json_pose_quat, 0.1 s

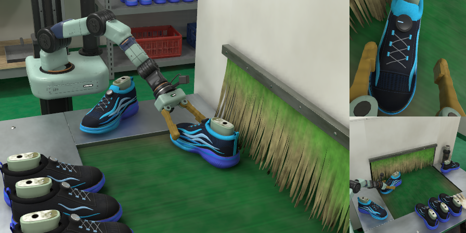R 526 302 50, 78 31 -54, 36 -93 -1, 100. Camera 1631 -174 710, -83 32 -46, 35 94 2
{"arm": {"position": [0.526, 0.302, 0.050], "rotation": [0.091, -0.864, -0.159, -0.470], "gripper": 0.100}}

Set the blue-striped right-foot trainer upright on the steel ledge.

{"arm": {"position": [0.527, 0.300, 0.049], "rotation": [0.087, -0.865, -0.161, -0.467]}}
